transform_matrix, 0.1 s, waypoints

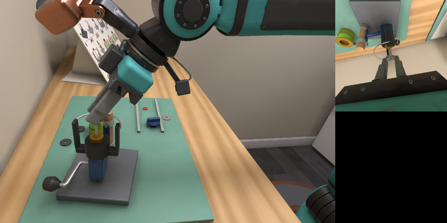R 799 -253 193, 55 -19 -81, 33 94 0, 20. Base. Camera 881 82 408, -49 -70 -52, -85 51 11
matrix: -0.767 0.329 0.552 0.799 0.266 0.944 -0.193 -0.253 -0.584 -0.001 -0.811 0.193; gripper: 0.020
base: 0.000 0.000 0.000

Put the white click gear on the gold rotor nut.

matrix: -0.764 0.336 0.550 0.799 0.273 0.942 -0.197 -0.253 -0.584 0.000 -0.811 0.181; gripper: 0.017
